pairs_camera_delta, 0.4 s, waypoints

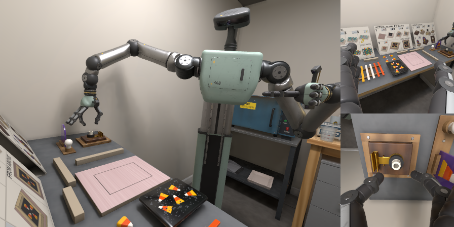R -436 47 857, -8 98 16, -63 8 -78, 46, tips 0 -33 145, 23 102 130, 0 31 147, -23 101 131. L 387 -63 517, -95 5 -32, -32 -13 94, 126, tips 0 76 145, 23 -74 147, 0 -74 147, -23 -74 147. Base. Camera 338, 8 -98 -17

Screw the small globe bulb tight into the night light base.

R: position x=-5 y=-15 z=-33 rotation rx=+3.8 ry=-48.8 rz=-7.8 grip=+1 thumb thumb_x=+0 thumb_y=+0 thumb_z=+0 index index_x=+0 index_y=+1 index_z=-1 middle middle_x=+0 middle_y=+0 middle_z=+0 ring ring_x=+0 ring_y=+3 ring_z=-3 | L: position x=+0 y=+0 z=+0 rotation rx=+0.0 ry=+0.0 rz=+0.0 | base forward=+0 left=+0 turn_left=+0.0
